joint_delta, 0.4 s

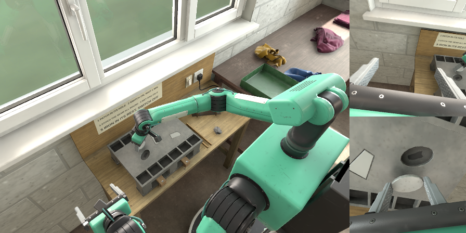R joints 72 -8 -81 66 -117 87 -131, 611 186 156, 14 7 -99, -39 92 1, 61. L joints -7 38 61 143 -113 91 0, 394 506 407, 90 0 -43, -3 -100 -7, 110. Torso joints 629. Base. Camera 27 542 1155, 46 -46 -76, -69 -72 3

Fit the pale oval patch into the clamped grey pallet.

R501490500485506503493495 L500500500500500500500500 B500500500
